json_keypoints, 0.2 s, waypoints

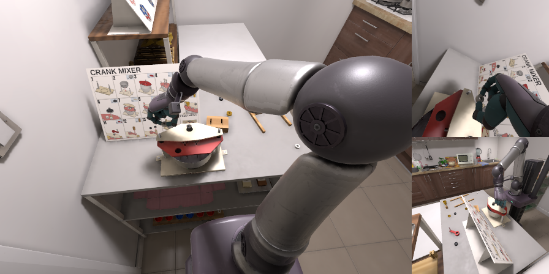R 443 238 177, 0 -1 -100, 30 95 -1, 6, tips 18 32 106, 18 61 108, 6 45 63, -10 43 56, -22 41 51. Base. Camera 16 146 634, 62 -7 -78, -11 -99 0
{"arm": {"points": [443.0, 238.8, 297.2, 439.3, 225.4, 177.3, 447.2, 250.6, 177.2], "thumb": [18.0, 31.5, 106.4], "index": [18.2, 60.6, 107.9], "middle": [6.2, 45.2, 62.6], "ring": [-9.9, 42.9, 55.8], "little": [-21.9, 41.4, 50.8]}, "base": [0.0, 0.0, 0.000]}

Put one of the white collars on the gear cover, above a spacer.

{"arm": {"points": [427.4, 260.3, 294.0, 425.0, 250.3, 174.0, 430.5, 269.5, 174.0], "thumb": [18.4, 34.5, 105.1], "index": [19.2, 56.2, 105.9], "middle": [6.3, 44.4, 63.1], "ring": [-10.0, 43.2, 55.7], "little": [-21.5, 41.5, 51.1]}, "base": [-0.2, -0.2, -0.001]}
